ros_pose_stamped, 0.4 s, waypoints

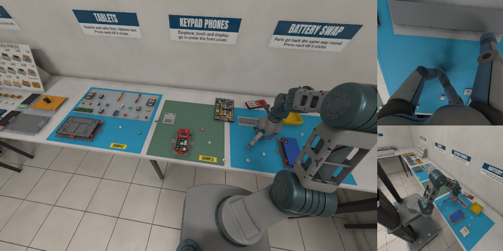R 465 -178 27, 1 0 -100, -69 -73 0, 0, tips 0 -7 157, 114 0 146, 0 7 158, -115 0 146. Base. Camera 13 171 693, 59 6 -81, 11 -99 0
pose: {position: {x: 0.4645, y: -0.1781, z: 0.0271}, orientation: {x: -0.929, y: 0.369, z: -0.002, w: 0.002}}
gripper: {position: 0.0000}
thumb: {thumb_x: 0.0000, thumb_y: -0.0072, thumb_z: 0.1571}
index: {index_x: 0.1140, index_y: 0.0000, index_z: 0.1461}
middle: {middle_x: 0.0000, middle_y: 0.0072, middle_z: 0.1579}
ring: {ring_x: -0.1147, ring_y: 0.0000, ring_z: 0.1457}
base: {forward: 0.0000, left: 0.0000, turn_left: 0.000}

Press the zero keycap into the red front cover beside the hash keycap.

pose: {position: {x: 0.4482, y: -0.1229, z: 0.0725}, orientation: {x: -0.947, y: 0.320, z: 0.001, w: 0.000}}
thumb: {thumb_x: 0.0000, thumb_y: 0.0121, thumb_z: 0.1451}
index: {index_x: 0.1031, index_y: 0.0000, index_z: 0.1529}
middle: {middle_x: 0.0000, middle_y: -0.0231, middle_z: 0.1364}
ring: {ring_x: -0.1037, ring_y: 0.0000, ring_z: 0.1526}
